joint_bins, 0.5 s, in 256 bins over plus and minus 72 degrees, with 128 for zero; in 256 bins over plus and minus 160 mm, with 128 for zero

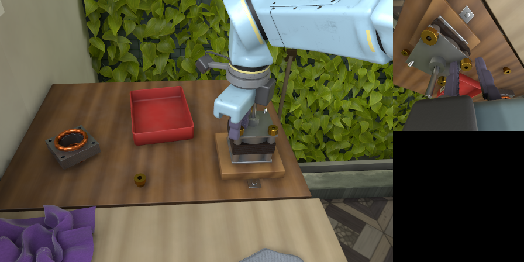R joints -15 46 -72 97 20 86 121, 507 -239 107, 0 0 -100, 55 83 0, 26. Torso joints 365. Camera 618 214 463, -5 -77 -63, -100 6 1

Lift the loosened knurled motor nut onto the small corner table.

123 137 116 129 134 139 163 0 128
